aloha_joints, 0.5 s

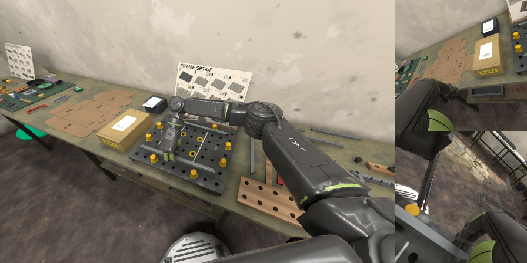R joints 85 9 -95 64 126 -85 -98, 439 30 908, -1 3 -100, -85 53 2, 10, tips 14 34 125, 23 59 125, 6 59 126, -10 43 56, -22 42 51. L joints 74 107 -33 120 104 -87 20, 303 432 1178, 0 0 -100, -100 0 0, 96, tips 15 12 123, 21 -106 124, 4 -106 125, -13 -107 122, -28 -104 102. Torso joints 415. Base. Head -10 45. Camera 102 -11 1387, 70 -13 -71, -18 -98 0
[1.286, 1.868, -0.580, 2.099, 1.814, -1.521, 0.350, 1.00, 0.015, 0.012, 0.123, 0.021, -0.106, 0.124, 0.004, -0.106, 0.125, -0.013, -0.107, 0.122, -0.028, -0.104, 0.102, 1.475, 0.152, -1.661, 1.112, 2.204, -1.480, -1.705, 0.10, 0.014, 0.034, 0.125, 0.023, 0.059, 0.125, 0.006, 0.059, 0.126, -0.010, 0.043, 0.056, -0.022, 0.042, 0.051, 0.415, 0.000, 0.000, 0.000, -0.176, 0.784]

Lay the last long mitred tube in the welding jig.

[1.287, 1.868, -0.580, 2.099, 1.814, -1.521, 0.350, 1.00, 0.015, 0.012, 0.123, 0.021, -0.106, 0.124, 0.004, -0.106, 0.125, -0.013, -0.107, 0.122, -0.028, -0.104, 0.102, 1.414, 0.143, -1.664, 1.091, 2.172, -1.450, -1.735, 0.00, 0.015, 0.053, 0.118, 0.022, 0.050, 0.122, 0.005, 0.049, 0.121, -0.010, 0.044, 0.056, -0.022, 0.042, 0.051, 0.415, 0.000, 0.000, 0.000, -0.175, 0.784]
